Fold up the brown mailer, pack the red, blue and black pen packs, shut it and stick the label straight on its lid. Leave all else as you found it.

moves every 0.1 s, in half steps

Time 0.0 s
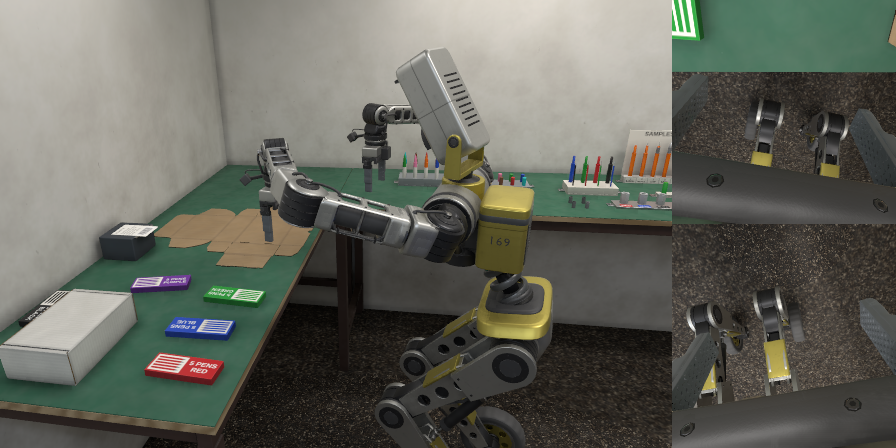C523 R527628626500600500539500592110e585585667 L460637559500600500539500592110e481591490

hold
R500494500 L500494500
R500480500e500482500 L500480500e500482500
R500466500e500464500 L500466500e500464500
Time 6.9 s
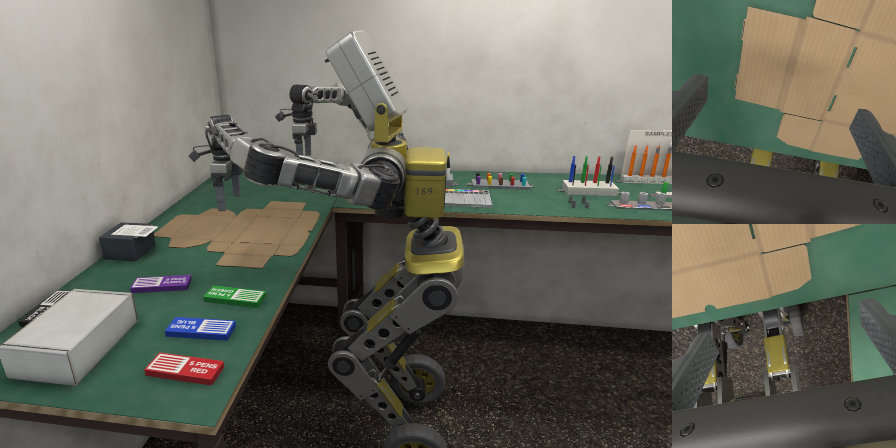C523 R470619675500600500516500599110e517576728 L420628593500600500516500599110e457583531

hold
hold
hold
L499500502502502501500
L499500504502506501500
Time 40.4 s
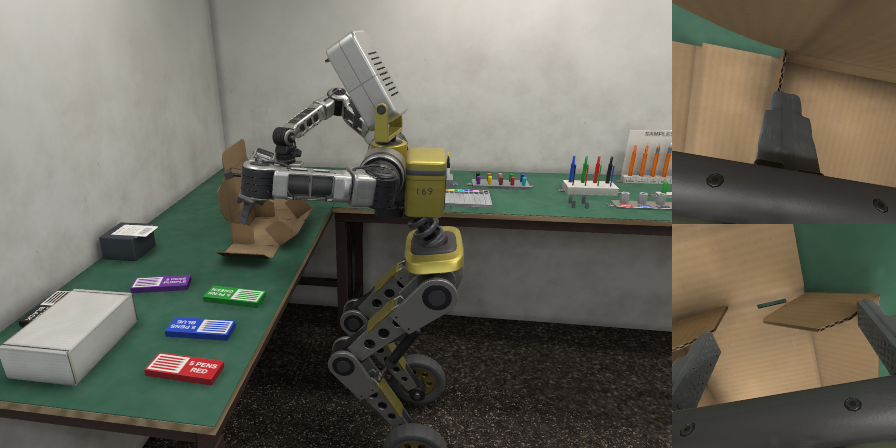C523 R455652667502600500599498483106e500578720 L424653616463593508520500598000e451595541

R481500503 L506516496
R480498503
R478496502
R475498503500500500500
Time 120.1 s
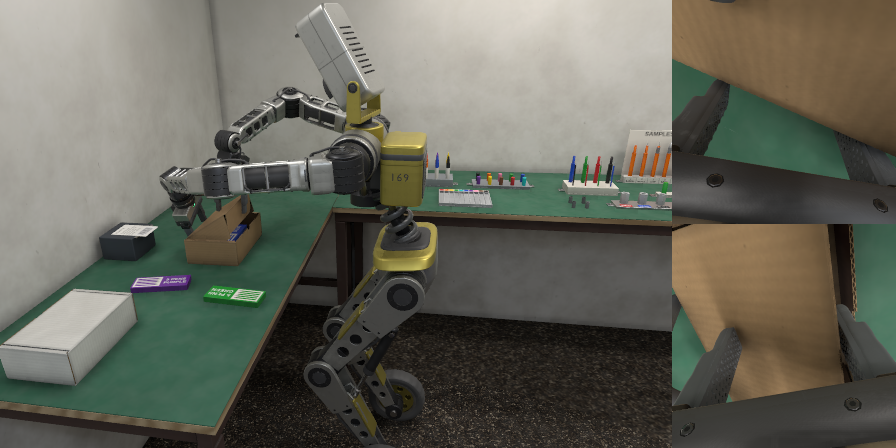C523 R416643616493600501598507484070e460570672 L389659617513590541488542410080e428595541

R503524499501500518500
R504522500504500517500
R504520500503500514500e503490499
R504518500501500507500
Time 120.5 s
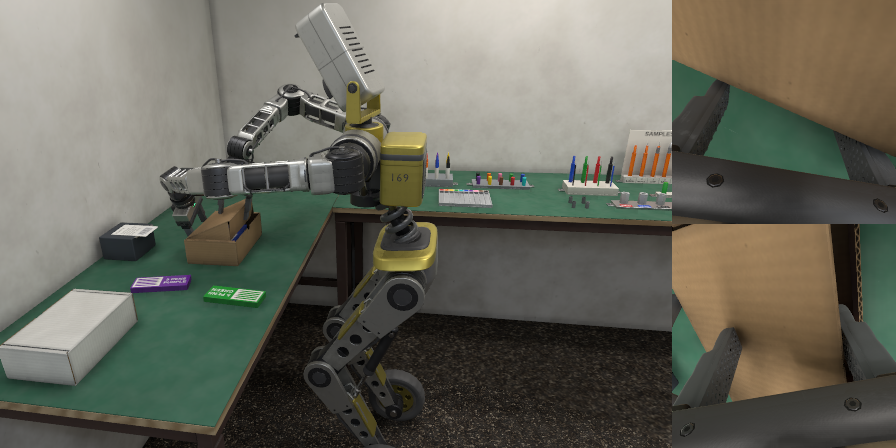C523 R417647616479598503596521484070e461568673 L389659617513590541487542410080e428595541

R507512499500500496500
R512510498497500480509
R514508497494500465500
R511506500494500461505
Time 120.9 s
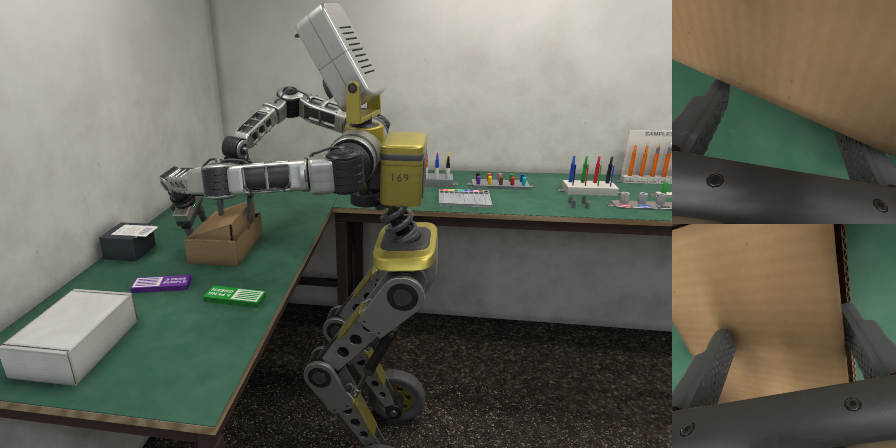C523 R418647615493600501598507483086e460570672 L389659617513590541487542410080e428595541

R509510499495500464500
R506514500496500473500
R504516500497500481500
R502520501497500486500
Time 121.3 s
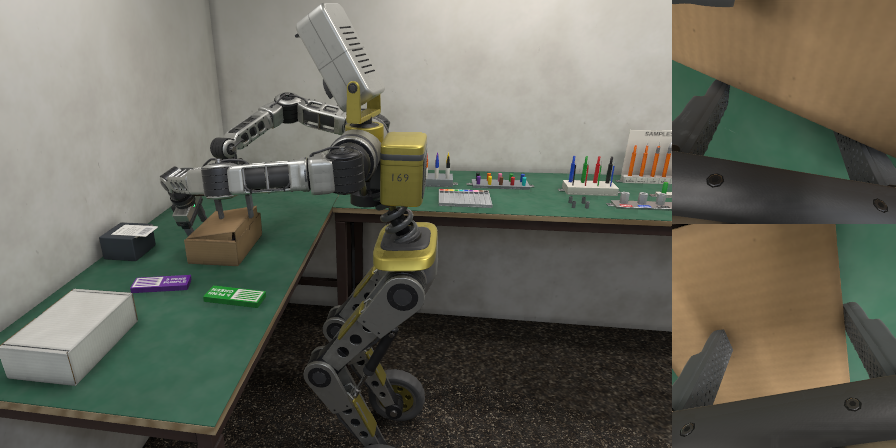C523 R419648615508600499598492483086e458574670 L389659617513590541487542410080e428595541

R502524501
R502524501
R502516501
hold
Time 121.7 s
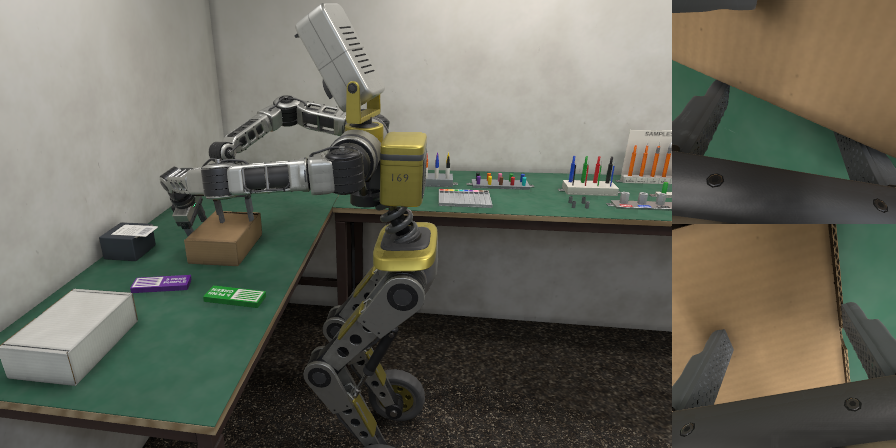C523 R419651615510599498598490483085e458576670 L389659617513590541487542410080e428595541

hold
L474468479501500509460e496474483
R500504500 L452434453501500518460e496452455
R500484500 L455422430503498519460
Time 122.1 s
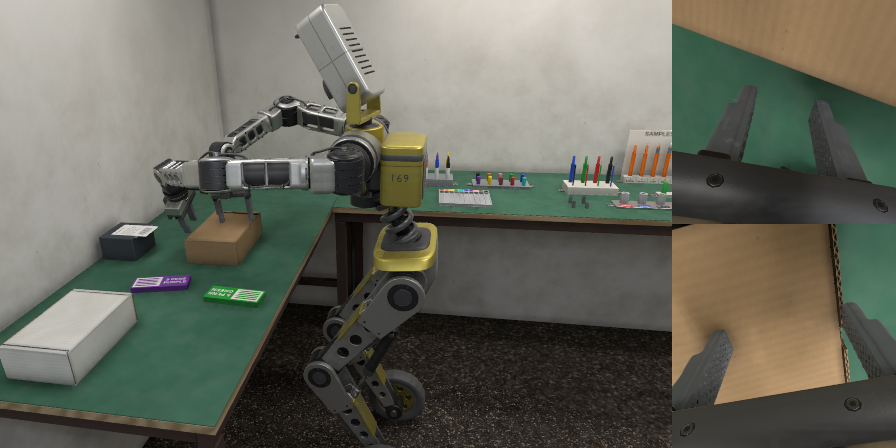C523 R419651615511599498598489483085e458577670 L383650610505591542484542411032e428590537

R499460502500496496500 L472428420502500516489
R494448504498480499500 L480430415502500516500
R488452508499466502500 L483432418507500516500
R485462511499458504500 L479448434527500509500
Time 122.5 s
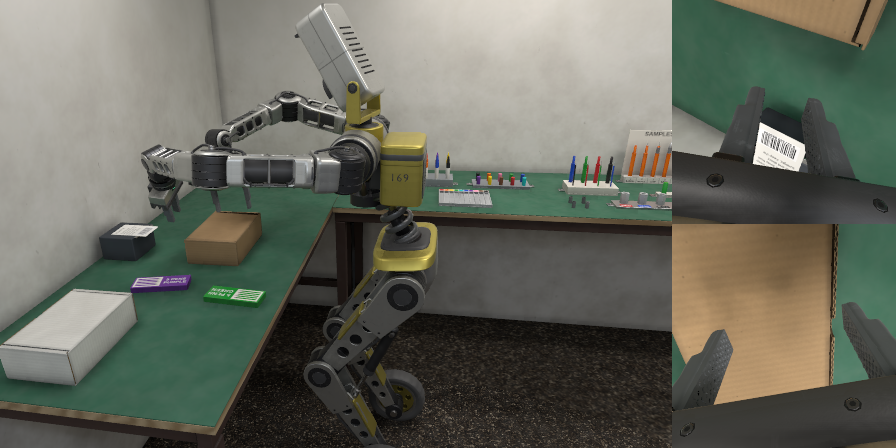C523 R417641617511599499599489501085e459573670 L378635593494588547479545413031e430581517

R484472513499454504460 L476466452546498503500
R482476512499454504460 L475478460552492504500
R482480512499454504460 L474480464549486507500
R482480512497454503489e502492501 L475484466544482509500
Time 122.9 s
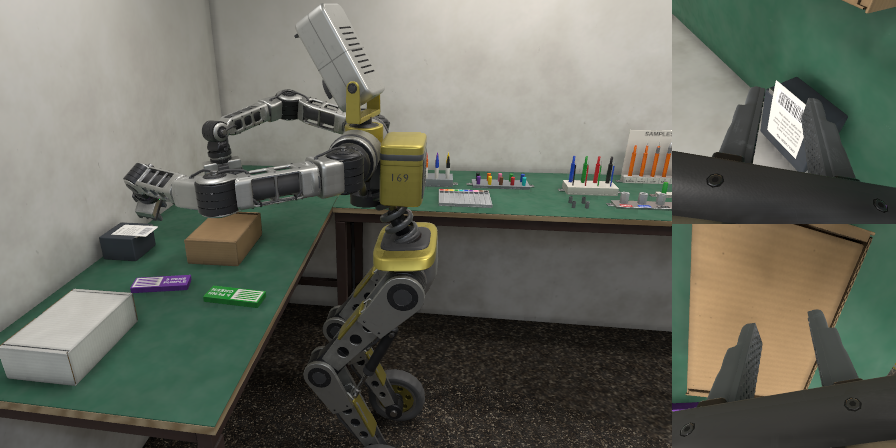C523 R414635619508600501593493536036e459572670 L372630584487565575482573434031e436590501

R484482513497454503500 L477488471538478507500
R482482512499454504500 L475492475533476504500
R483482510498454506500 L477498478527476502500
R483480510498454506500 L478502480522476500500
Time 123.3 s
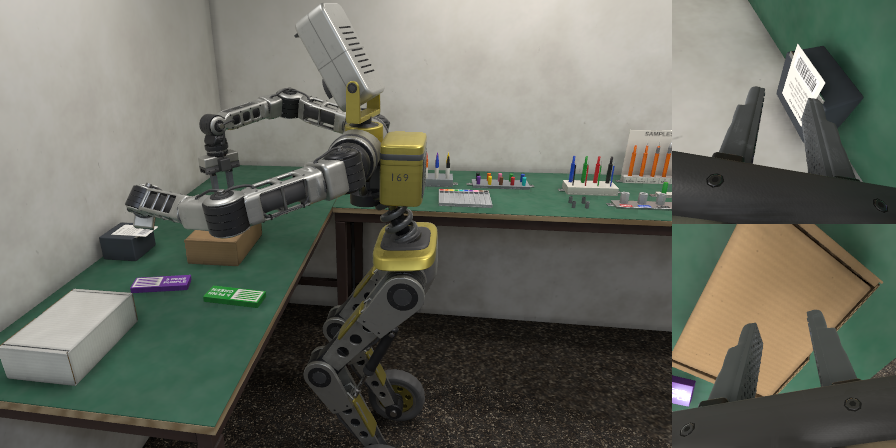C523 R410631622504600501575497566036e460571671 L367629578471545584491586450031e442597492

R484480513499454504500 L478504485518478499500
R482482512499454504500 L480508490517482496500
R483482510499456504500 L481514493516486493500
R486484507499464504500 L481518494516490491500
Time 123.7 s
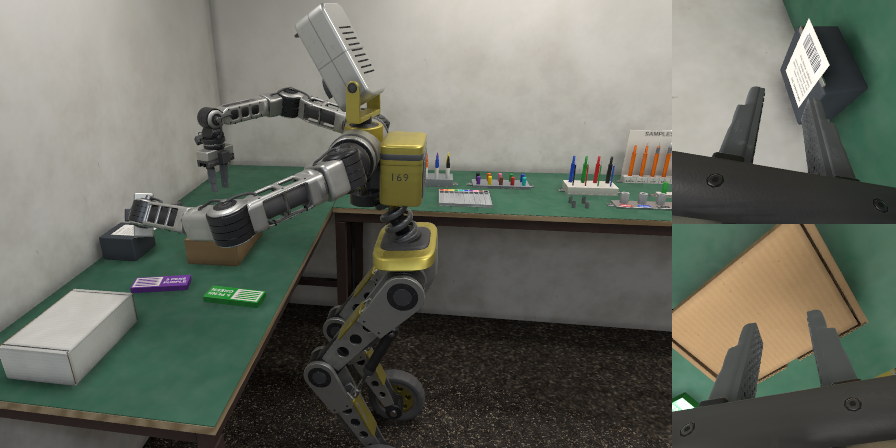C523 R406627624501600501550499587036e460570672 L363631576462536585500592461031e444601490

R491490507499474502500 L481522499518492492500
L481526503520496493500
R497498501500496500500 L482530508523498496500
L483534510526496500500
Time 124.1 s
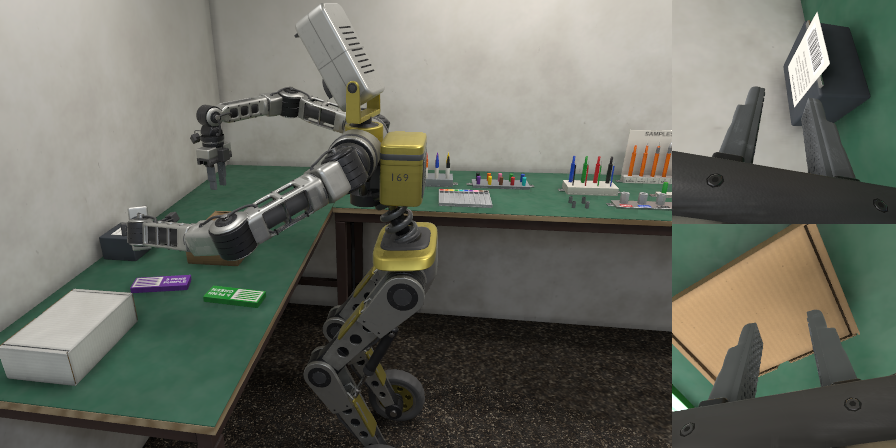C523 R405626625500600500541500591036e460570672 L358637577461524589505597476031e443611495

R501500498 L485538511527494502500
L487532510522494504500
L490524509516496504500
L493512506510498502500
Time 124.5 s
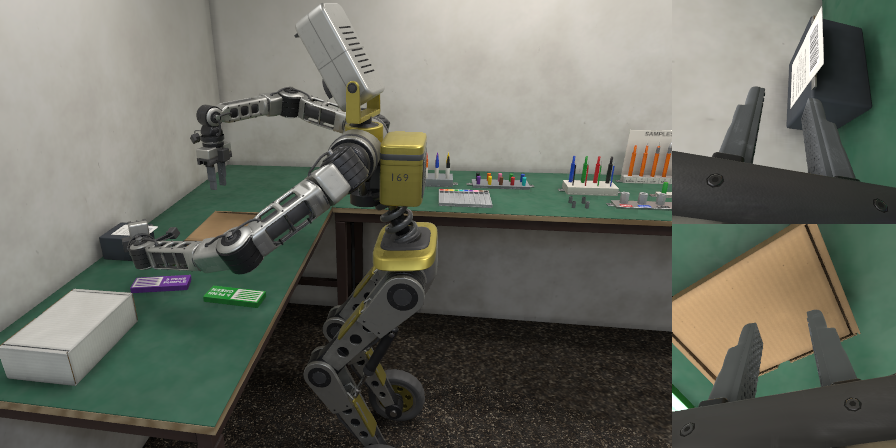C523 R405626625500600500542500591036e460570672 L356643579457510590504600491031e444622502

hold
hold
hold
L499520513501494503500
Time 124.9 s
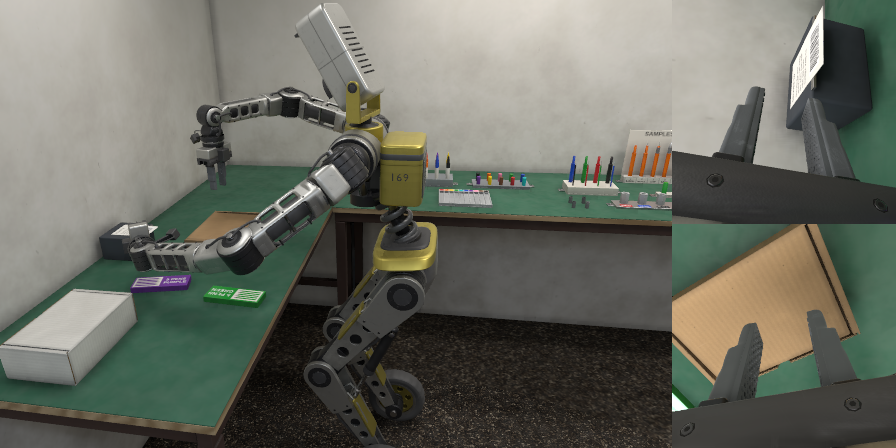C523 R405626625500600500542500591036e460570672 L356643580456508590504600492031e445623503

L497538529503490503500
L496542542504490501500
L493532545504490501500
L493520551
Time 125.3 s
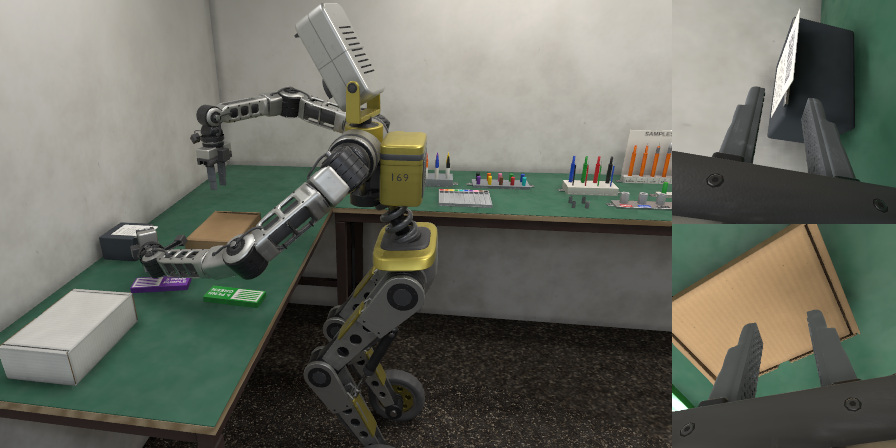C523 R405626625500600500542500591036e460570672 L355652589450505587503600495031e446630510

L492508553
L495500545
L496500533500500500485
L497500518
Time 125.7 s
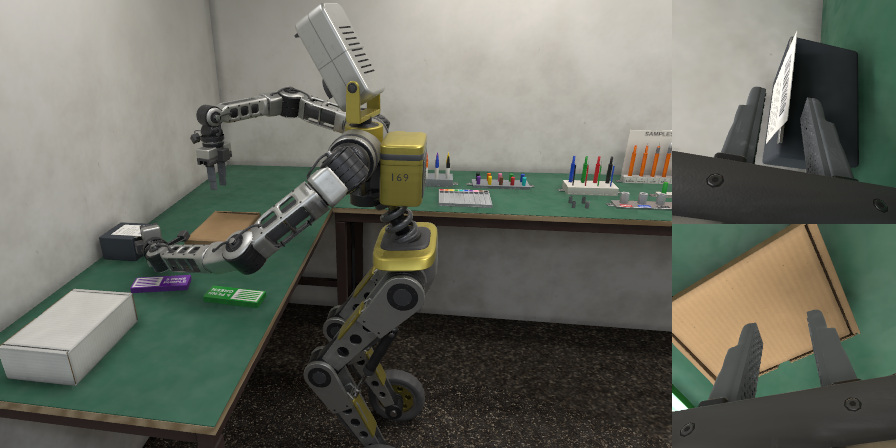C523 R405626625500600500542500591036e460570672 L354652598450505587503600496016e444631518

L499500508
hold
hold
L500500500500500500484
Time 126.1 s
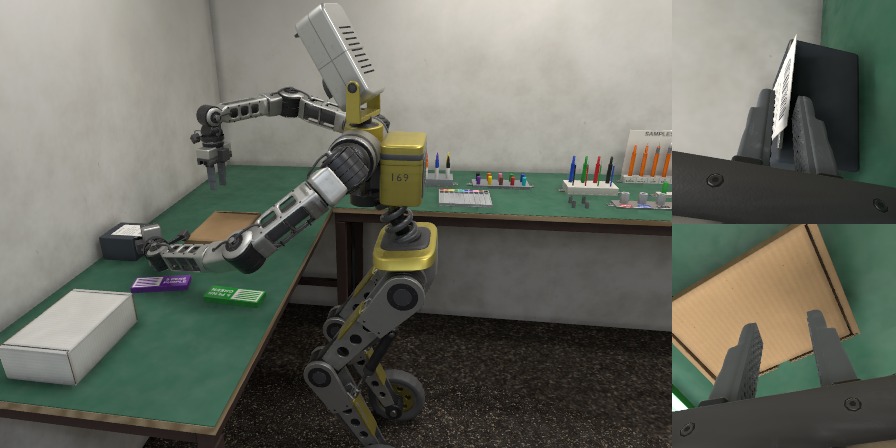C523 R405626625500600500542500591036e460570672 L354652598450505586503600495002e443631519

hold
hold
hold
L500496500
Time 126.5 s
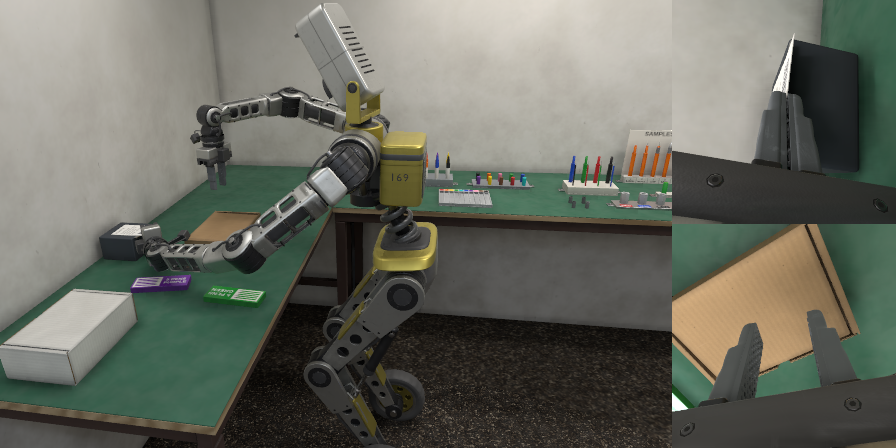C523 R405626625500600500542500591036e460570672 L354652598450505586503600495000e443631519

L500490500
L500482500
L500472500
L504460500
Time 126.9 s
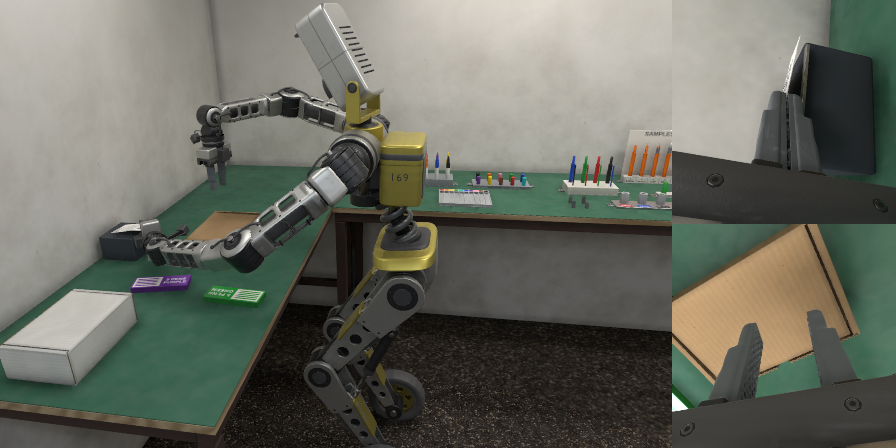C523 R405626625500600500542500591036e460570672 L354647598450505586503600495000e443630517

L525450501
L552446504
L579464506502500501500
L597486511
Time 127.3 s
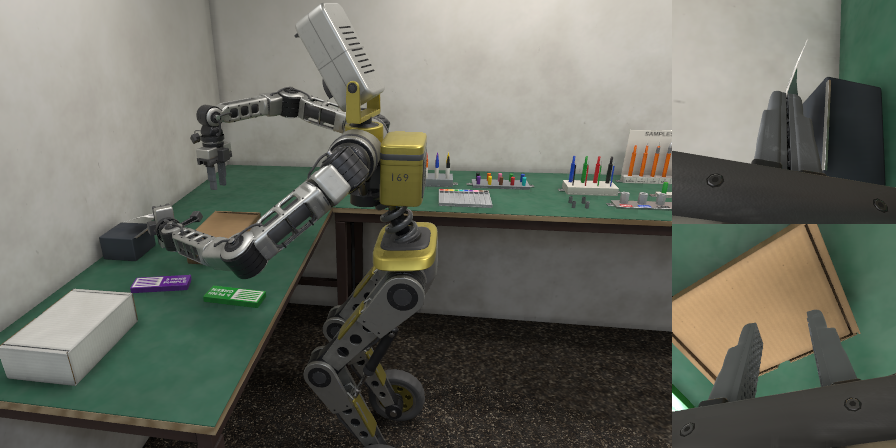C523 R406626625500600500542500591036e460570672 L367638599450505586502600496000e446627504

L605496512502500501500
L605496512
L603496511
L603496511504502501500
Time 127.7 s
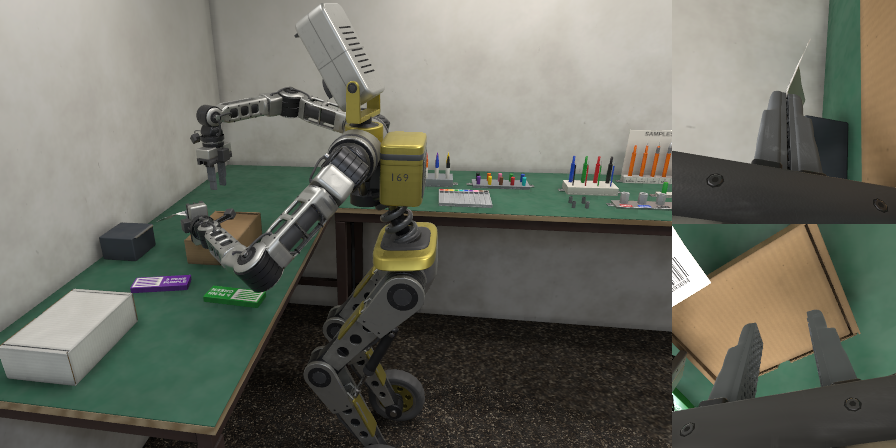C523 R405626625500600500542500591036e460570672 L390637601449504586502600497000e455629494

L605496512
L605498512
L603498511501500503500
L597502511
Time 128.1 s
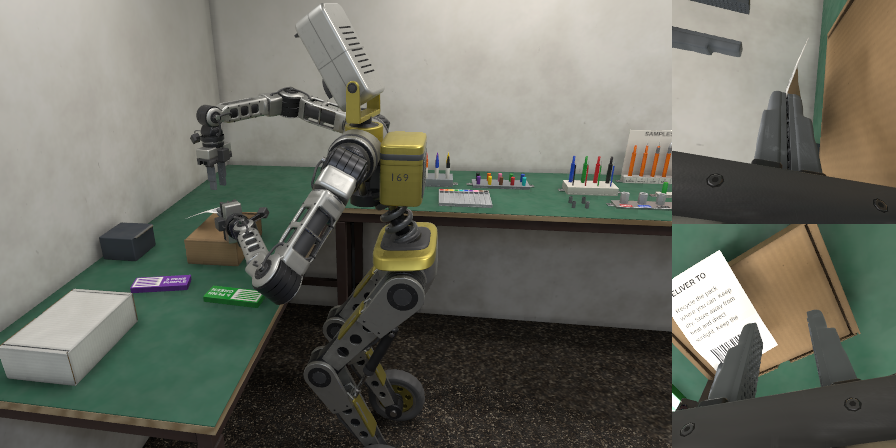C523 R405626625500600500542500591036e460570672 L413637603449502586501600498000e465634488

L572512509502500501500
L541522506
L518518503
hold
